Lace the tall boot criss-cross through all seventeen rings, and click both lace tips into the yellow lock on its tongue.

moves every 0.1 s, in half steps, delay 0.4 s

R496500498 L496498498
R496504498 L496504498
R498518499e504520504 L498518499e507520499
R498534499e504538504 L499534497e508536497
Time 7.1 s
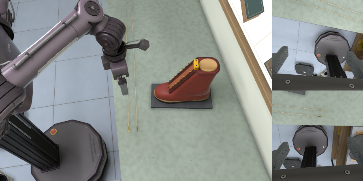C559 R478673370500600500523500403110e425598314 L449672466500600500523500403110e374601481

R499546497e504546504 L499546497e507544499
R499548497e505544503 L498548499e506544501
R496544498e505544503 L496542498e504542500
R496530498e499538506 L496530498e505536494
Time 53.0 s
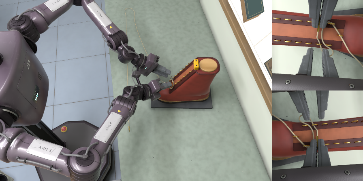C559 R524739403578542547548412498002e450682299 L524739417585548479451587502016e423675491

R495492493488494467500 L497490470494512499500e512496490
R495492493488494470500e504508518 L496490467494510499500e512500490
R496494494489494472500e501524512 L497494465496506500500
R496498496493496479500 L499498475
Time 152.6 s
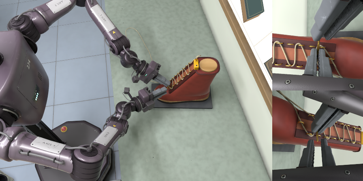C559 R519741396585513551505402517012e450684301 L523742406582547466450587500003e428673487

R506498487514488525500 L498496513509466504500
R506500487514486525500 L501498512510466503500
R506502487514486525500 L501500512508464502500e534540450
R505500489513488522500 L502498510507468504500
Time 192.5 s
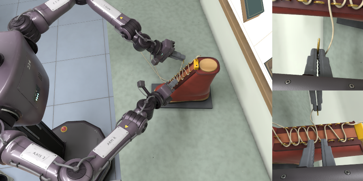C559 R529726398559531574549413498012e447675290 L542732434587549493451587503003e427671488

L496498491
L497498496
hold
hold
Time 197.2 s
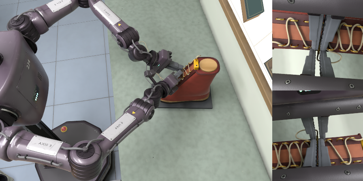C559 R536727411559531575549413497002e452677302 L538728416587549493451587502007e433671482

R494496481487524500500 L494496499
R490494484483530503500 L498498499500502500500
R490494488481532502500e508476520 L496498498498504499500
R490494488485526499500e507480521 L496498500497506501500
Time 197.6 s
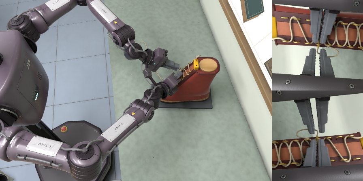C559 R535727410559531574549413497002e451677301 L533725417587549493451587502007e430670485

R490492488489518499500 L496496498496506500500
R494492486495510502500 L496494498496508500500
R492494485497504501500 L495498497496510500500
R491494482 L497498496494510499500
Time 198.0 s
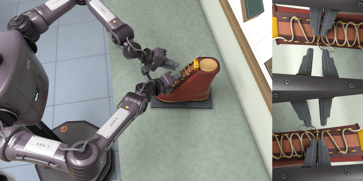C559 R534727406573539556549413497002e452673302 L532725417587549492451587503016e429670486

R492492480501500498500 L497498496494512499500
R494492486496498487500 L496496494493514501500e495496506
R496494491490494475500 L496494489493514501500
R494494495488494470500 L497490483491514500500
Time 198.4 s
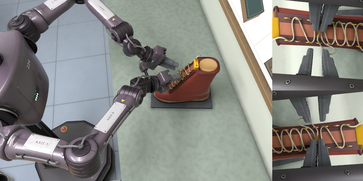C559 R533725404577542547549413498002e452670302 L532724417586548485451587502016e426671488

R494492495488494467500 L496492476491516500500
R493494496488494467500e504492518 L498490472493514501500
R496494496488494467500 L499490470493512501500
R496492494489494468500e505504516 L499492466496508500500
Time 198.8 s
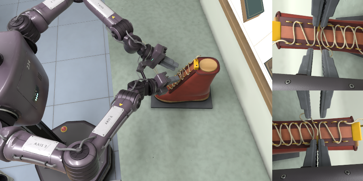C559 R532724401580536547540408502002e451670299 L531724416584547474451587503016e424670491

R495494493491496473500e503520508 L498496468498504499500
R496496496495498484500 L499496479
L497498492500502500500
R496498498 L496498498
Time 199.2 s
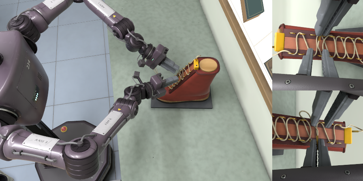C559 R531723401585520548516402513002e451667302 L531722410580546462451587502016e424670490

hold
hold
L504502491500500500496
L509506487
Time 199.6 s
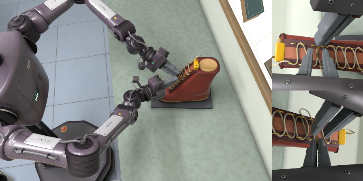C559 R531722400586511549503402518002e452669303 L532722406579546460451587503016e426671489

L508506488
L506502492
hold
L498498499
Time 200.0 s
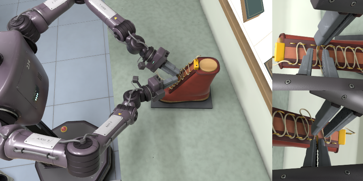C559 R530723400586511549503402518002e452669303 L532722405579546459451587503016e427671488

L496498498501500498488
R498498499
L498498499
hold
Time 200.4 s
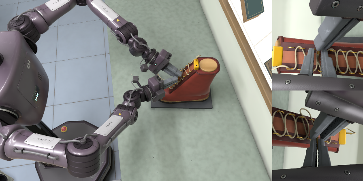C559 R531723400586511549503402518002e452669303 L534723404579546459451587503012e428671487

hold
hold
R496498498500500500510
hold
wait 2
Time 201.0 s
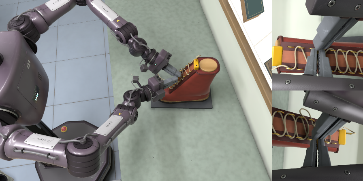C559 R531723400586511549503402518002e452669303 L534723404579545460452588503003e428672487

R496496487502498501500 L498498499502496501500
R488494465503496504500e488512456 L496496503504490502500
R486492457506494510500e481510444 L493494505504482502500
R494494463511492519500e483502449 L491494509505472503500
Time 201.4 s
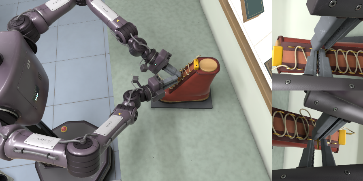C559 R530723400586511549503402518012e452669303 L534723404579545460452588503003e428672487

R501498476512488524500e485498459 L491494513507466504500
R505502482514486525500 L495494515509466504500
R507500486514488525500 L496496516509466504500
R507500486514488525500 L499496515508464502500e537496454
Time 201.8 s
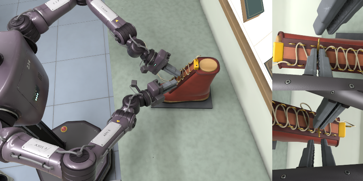C559 R529722394584514552506401515012e449670295 L534723405582547466451587500003e429671486

R506500487514486525500 L500496513508464502500
R506500487514488525500 L502496510509464504500
R505500489513488522500 L502498510509466504500
R503502490511490519500 L500500509505472503500
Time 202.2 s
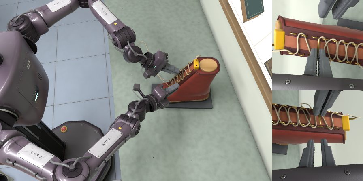C559 R530722390574524562526404505012e446670287 L533722409586551494449586491003e434670481

R501498494507492513500 L499500506504482502500
R499498497504496509500e504498506
R498498499502498505500
hold
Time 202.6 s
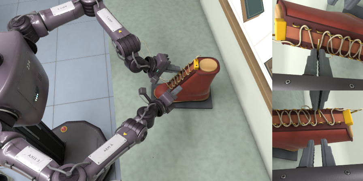C559 R532723387564529571542409499012e444670284 L533721411584552517450585484003e442672469

R499498502
hold
hold
hold
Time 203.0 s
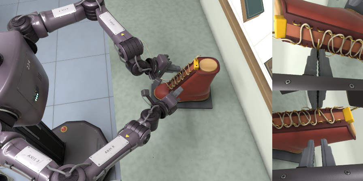C559 R533723386559531575549413497012e444669283 L534721412582552524451585482003e444673464

hold
R496498503
R496498503
hold
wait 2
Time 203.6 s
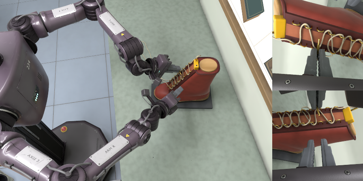C559 R533723387559531575549413497012e444669283 L534722412582552524451585482003e444673464

R496498503500500500497 L505504498
R497498505 L513508497
R500498509 L512506495
R502496510 L509502491
R500496513 L505502489498504499500
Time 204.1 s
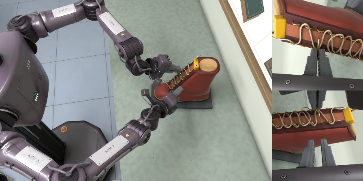C559 R533723387559531575549413497012e444669284 L534722412582552524451585482003e444673464

R501496516 L502500487495510497500
R503494521 L504496488496518496500
R503494526 L505496489500524496500
R504496529 L505496489502528496500
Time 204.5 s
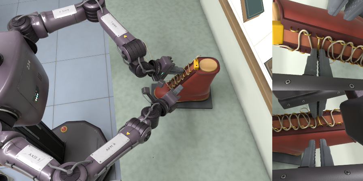C559 R533723389559531575549413497009e445669285 L537723410582552524451585482003e445674462

R504496527 L504496488504530497500
R507498521 L503496490506530496500
R506500519 L500498491506528496500
R506500514 L499496493504518497500
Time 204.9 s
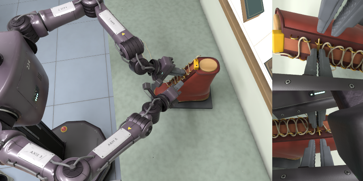C559 R534722394559531575549413498009e447670288 L539723407586550511451586488003e443672467

R506502510
R506502505 L498498499
R503500504
hold
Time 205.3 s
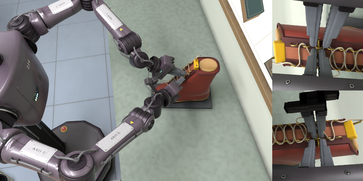C559 R536722399559531575549413498009e449671293 L539723405587548494452588502003e439668473

hold
R498498499501500498491
hold
hold
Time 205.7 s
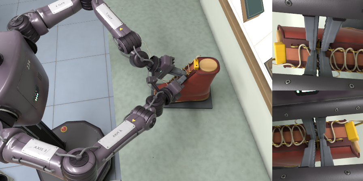C559 R538722400559531575549413497009e450672295 L540723405587548494452588503003e439668474

hold
hold
hold
hold
hold
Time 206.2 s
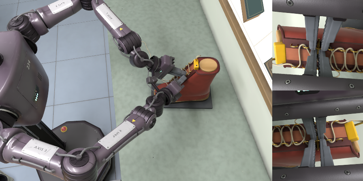C559 R538723400559530575548413497009e450672295 L540723405587548494452588503003e439668474

hold
hold
R496498498
hold
hold
L498498499500500500510
L498498499500500500506
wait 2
L496498500
L488494501e498492499
R499498497 L479488503
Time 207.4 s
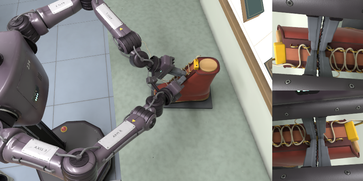C559 R538722400559530575548413497002e450672295 L539723405587548494452588503003e439668474

R496498489e502496501 L472484502
R496498482 L473484500500500500508
R496496480 L482488500
R496498480
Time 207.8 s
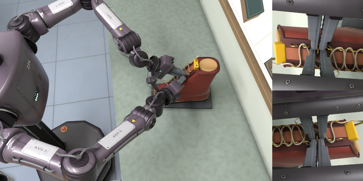C559 R538723400559530575549413497002e450672295 L539723405587548494452588503008e438667474

R499496479 L498500499499502502500
R498496481 L498500499497504501500
R497496483 L496496500497506501500
R496496480 L496496500497506501500
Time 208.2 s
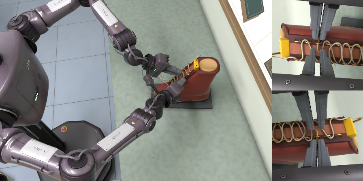C559 R537722397559530575548413497002e449671293 L534720406587548493452588503008e436665477

R497494479 L496496498496506500500
R496492480499500502500 L496498498496508500500
R496490485498506513500 L496498498494510499500
R494488490499512524500 L496496498494512499500
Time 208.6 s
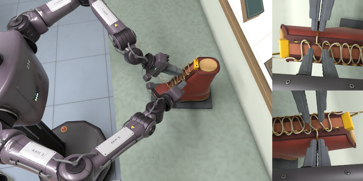C559 R538722393559530575548413497002e448671290 L534720406587549490451587503016e435665478

R492490494499514529500 L496496494493514501500
R492490494497514528500e502472510 L498492486493514501500
R493490492497514528500 L501490471494512499500
R496490491497514528500 L502486461494508499500
